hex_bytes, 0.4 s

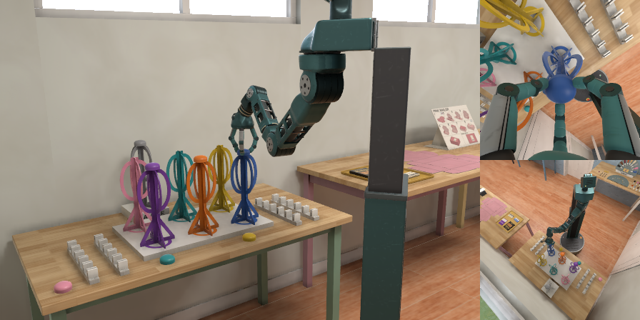R 4 369 1805, -1 100 1, 80 1 -60, 46, tips 0 -30 152, 28 16 151, -27 16 152. Base. Camera 1416, -1 22 98, 100 2 0

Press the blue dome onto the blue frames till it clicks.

80180178F800800800CA88007628528C885788473685E88A800800800
